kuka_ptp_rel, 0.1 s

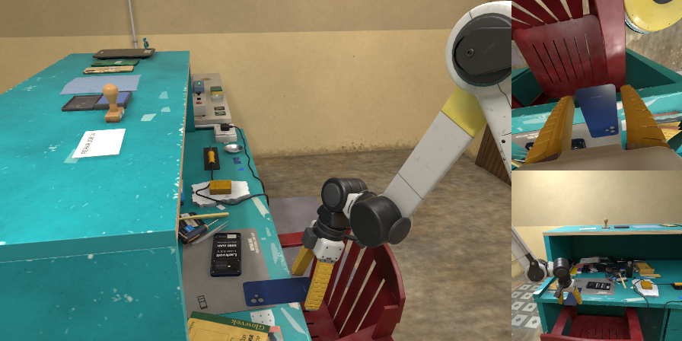R joints 69 37 158 15 85 -71, 265 -428 -1, 28 0 -96, -2 100 0, 87. Torso joints 33. Camera 467 192 638, -13 -88 -46, -99 14 0

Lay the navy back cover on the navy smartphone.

GRIP(74.4)
